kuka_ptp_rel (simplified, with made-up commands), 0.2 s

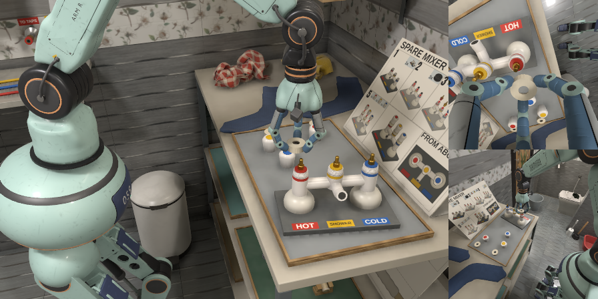R joints 9 22 97 2 53 -149, 486 -74 180, -1 1 -100, -75 66 1, 34, tips 0 -25 146, 22 13 146, -22 12 146. Torso joints 280. Base. Camera 366 -806 645, -4 84 -54, 100 1 -6

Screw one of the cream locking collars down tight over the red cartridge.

PTP_REL {A1 1.71, A2 1.11, A3 -2.42, A4 0.35, A5 1.35, A6 -13.24}
GRIP(19.4)
